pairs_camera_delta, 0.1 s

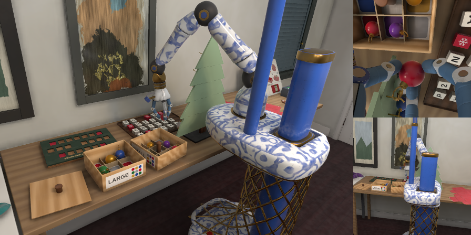R -66 -8 1285, 10 93 37, -28 -33 90, 32, tips 0 -24 147, 21 12 146, -21 12 147. Base. Camera 707, 6 -90 -43

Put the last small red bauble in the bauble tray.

position x=-36 y=+30 z=-42 rotation rx=+1.9 ry=-9.2 rz=+4.6 grip=-15 thumb thumb_x=+0 thumb_y=+9 thumb_z=-3 index index_x=-11 index_y=-6 index_z=-5 middle middle_x=+11 middle_y=-6 middle_z=-5 | base forward=+0 left=+0 turn_left=+0.0
